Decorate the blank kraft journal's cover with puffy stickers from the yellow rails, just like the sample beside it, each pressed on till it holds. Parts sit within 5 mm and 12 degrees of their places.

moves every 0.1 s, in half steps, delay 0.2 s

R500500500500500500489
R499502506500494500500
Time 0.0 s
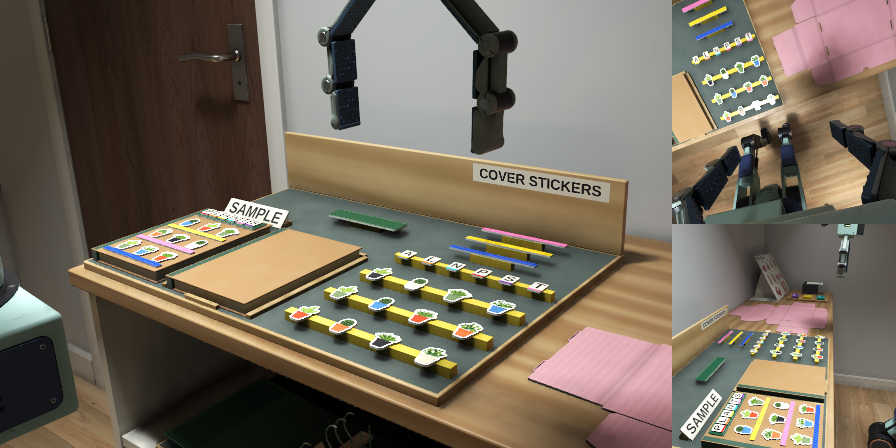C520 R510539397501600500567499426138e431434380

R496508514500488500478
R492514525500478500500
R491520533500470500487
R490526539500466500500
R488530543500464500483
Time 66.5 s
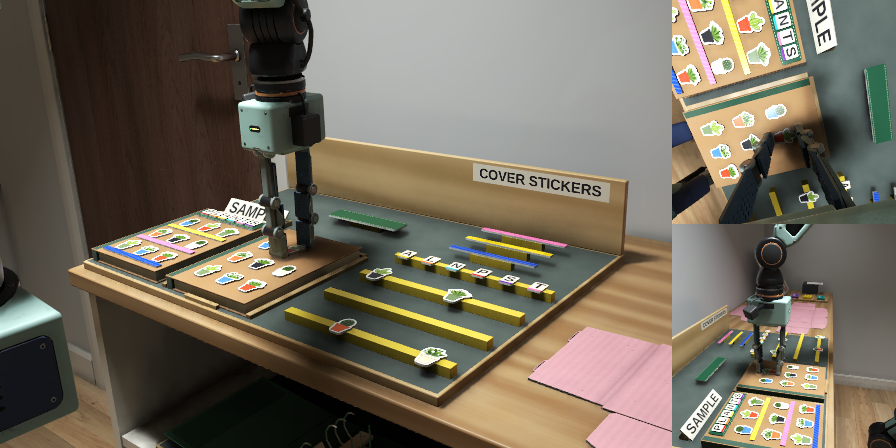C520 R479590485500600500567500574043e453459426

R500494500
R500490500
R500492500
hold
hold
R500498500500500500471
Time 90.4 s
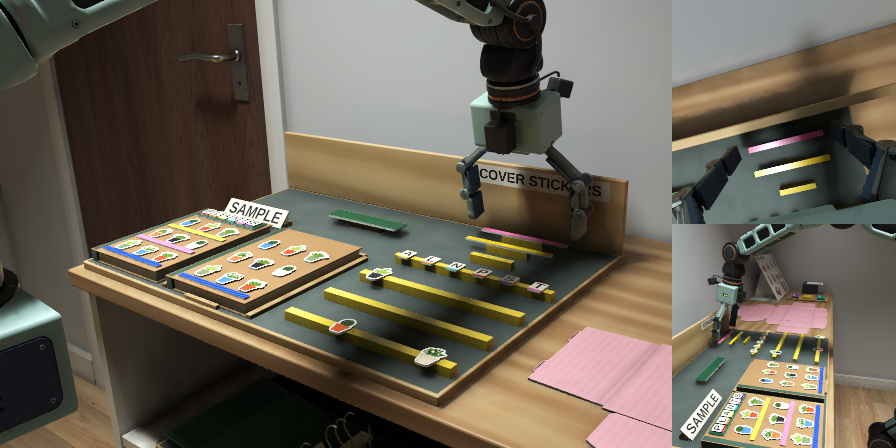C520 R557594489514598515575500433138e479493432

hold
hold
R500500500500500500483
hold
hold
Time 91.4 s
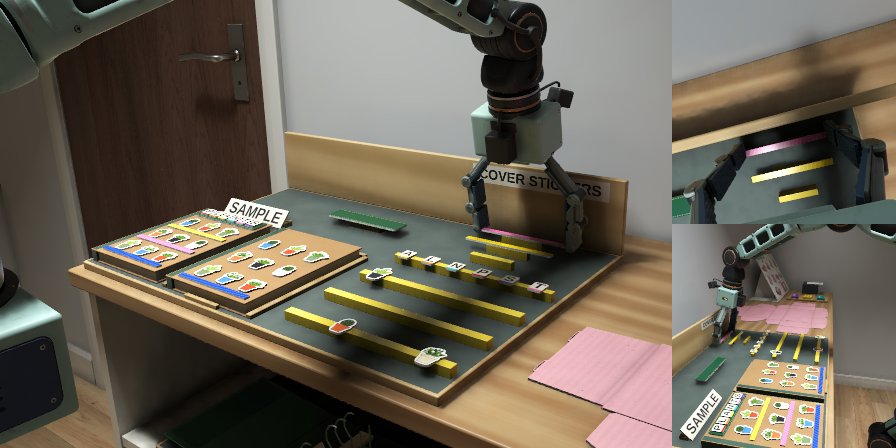C520 R557596489514598516575500433123e479495432

R457490490
R433492486
R419492484
R410492483e443430500
R404492482
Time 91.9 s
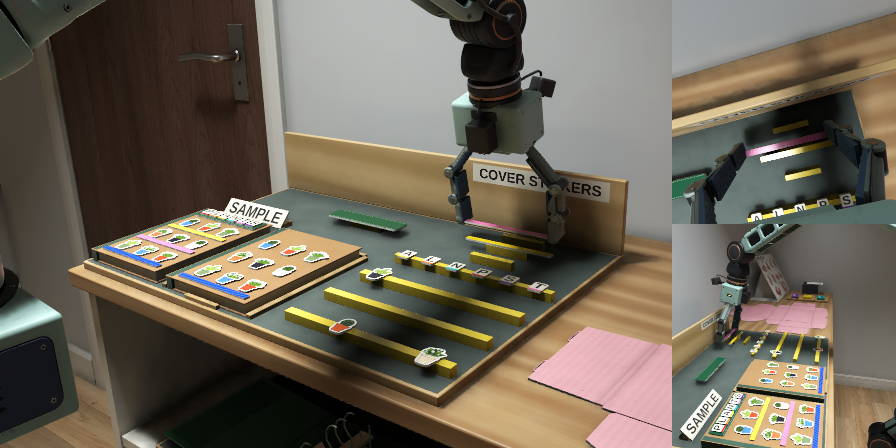C520 R548592487514598516575500433123e473484431

R402494480
R402496480
R404498480
R404498480
R404498480
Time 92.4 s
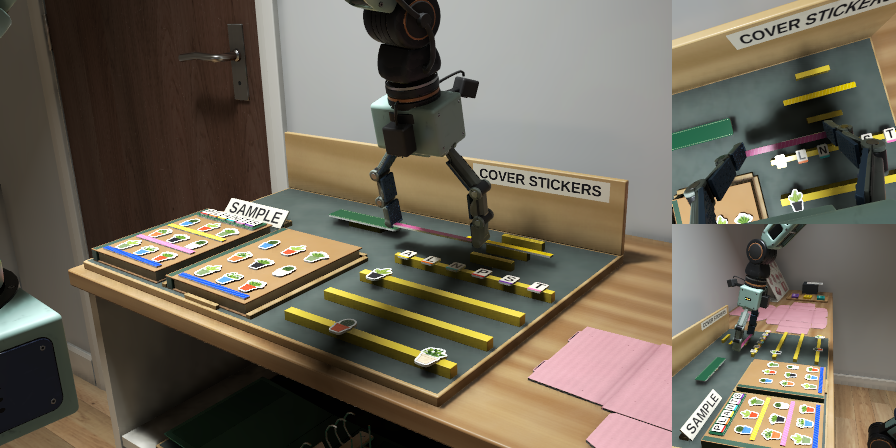C520 R523590482515598516574500433123e458466430

R406498480
R404500480
R404500482
R404502482
R408502480
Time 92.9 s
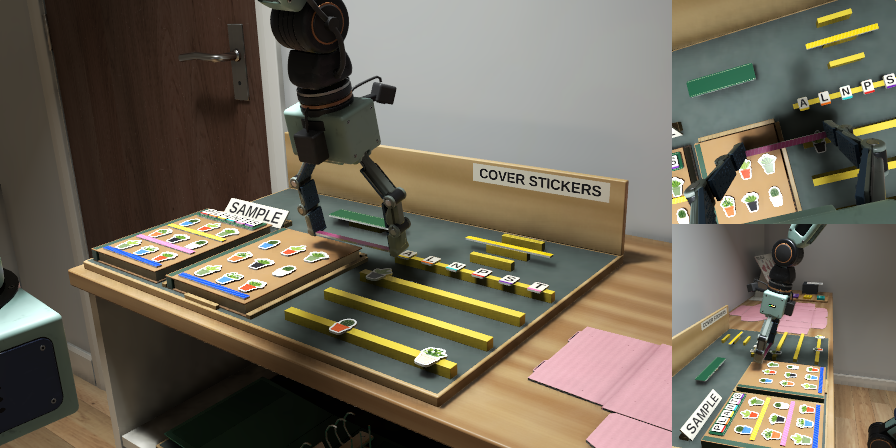C520 R497589477515598516575500433123e444455426

R410504481
R417504484
R433506486
R455504489
R475502494
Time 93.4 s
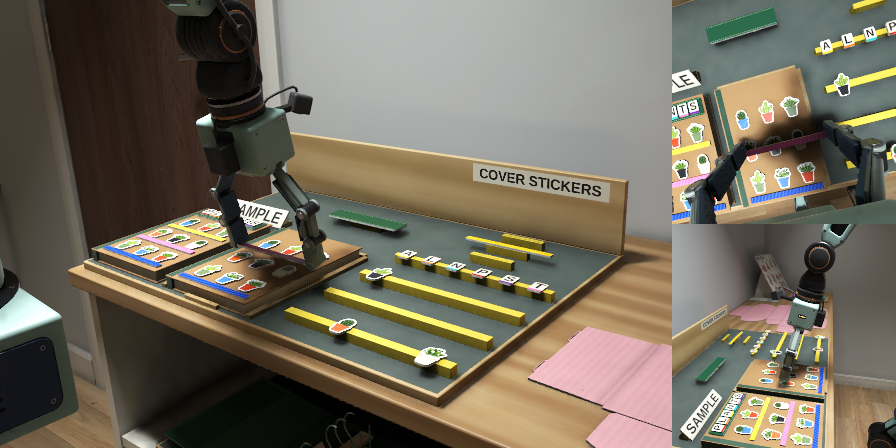C520 R472590472514598516575500433123e431448423

hold
hold
hold
R500508500
R500514500
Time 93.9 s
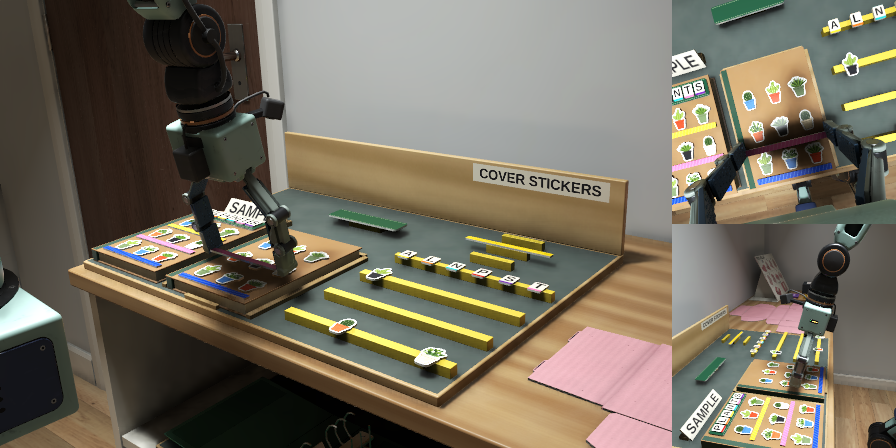C520 R466590470514598516575500433123e427447422

R500514500
R500510500
R502506500
R502504500500500500509
hold
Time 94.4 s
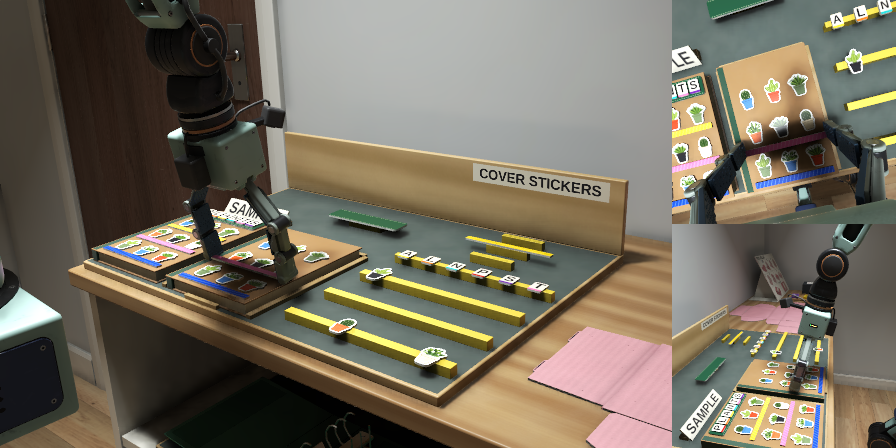C520 R466593470514598516575500433123e429449424

hold
hold
R500498500
R500486500
R500472500
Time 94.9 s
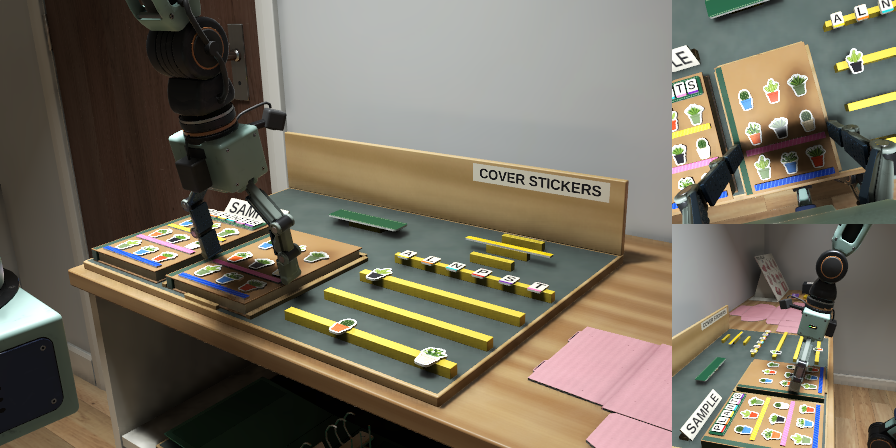C520 R466594470514598516575500433133e429449424

R500470502
R501480504
R501490504
R502496500
hold
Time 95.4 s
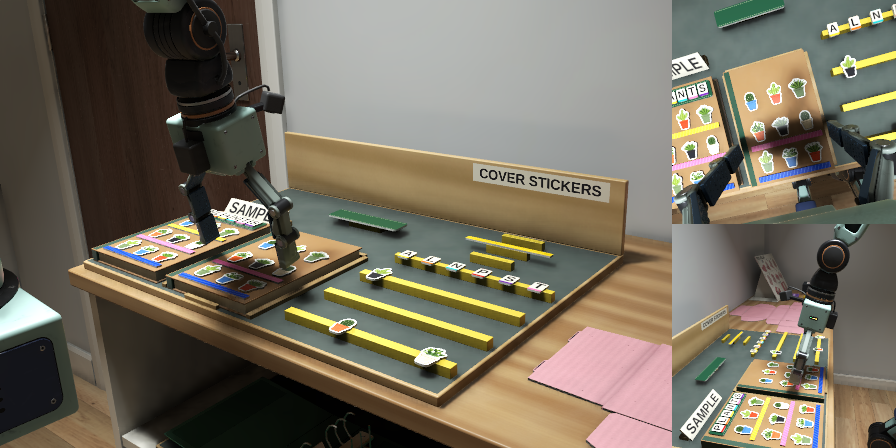C520 R466588471514598516575500433133e427446421

R500500500500500500460
R500500500500500500460
R500500500500500500460
R500500500500500500460
R500500500500500500460
